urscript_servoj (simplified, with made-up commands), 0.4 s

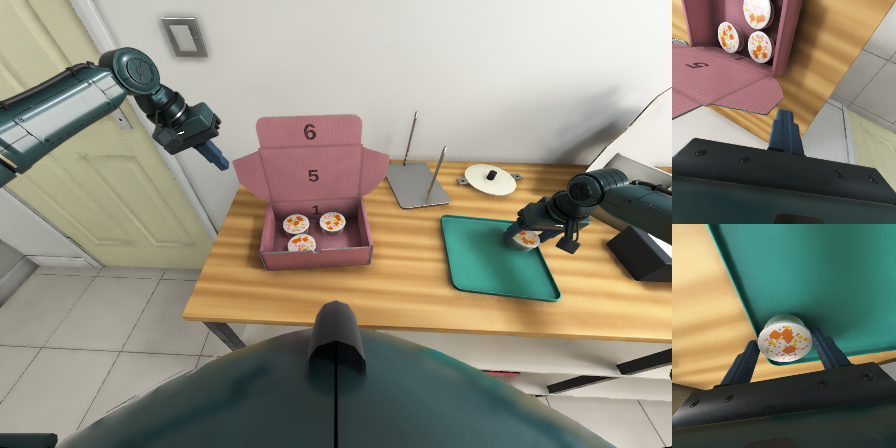R joints 54 66 -67 79 73 -64 18, 509 -474 31, 24 -4 -97, 9 100 -2, 73. L joints 80 46 -73 75 93 -80 33, 584 252 196, 17 -33 -93, -7 94 -35, 0. Torso joints 449. Base. Head 0 49. Camera 108 0 535, 66 0 -75, 0 -100 0
right: servoj([0.9394, 1.1498, -1.1773, 1.3759, 1.2664, -1.1119, 0.3213])
right: rq_move(86)
left: servoj([1.3972, 0.8083, -1.2685, 1.3150, 1.6303, -1.4003, 0.5755])
left: rq_move(255)
set_torso([0.449])
set_base([0.000, 0.000, 0.0000])
set_head([-0.0001, 0.8499])

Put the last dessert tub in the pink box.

right: servoj([0.9343, 1.1560, -1.1753, 1.3814, 1.2655, -1.1013, 0.3225])
right: rq_move(100)
